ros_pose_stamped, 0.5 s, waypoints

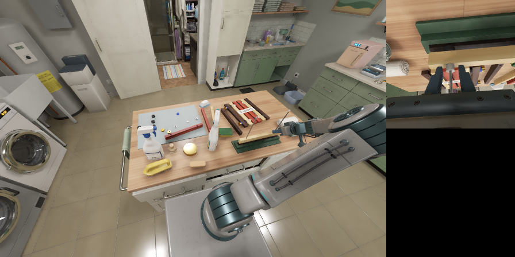R 388 -514 107, 60 1 -80, -2 100 0, 29. Base. Head -14 48. Camera 1 130 725, 65 -16 -74, -24 -97 0
pose: {position: {x: 0.3882, y: -0.5137, z: 0.1070}, orientation: {x: -0.008, y: 0.949, z: 0.004, w: 0.315}}
gripper: {position: 0.0287}
base: {forward: 0.0000, left: 0.0000, turn_left: 0.000}
head: {pan: -0.245, tilt: 0.838}

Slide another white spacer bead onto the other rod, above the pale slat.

pose: {position: {x: 0.3667, y: -0.4397, z: 0.2584}, orientation: {x: 0.093, y: 0.985, z: -0.013, w: 0.141}}
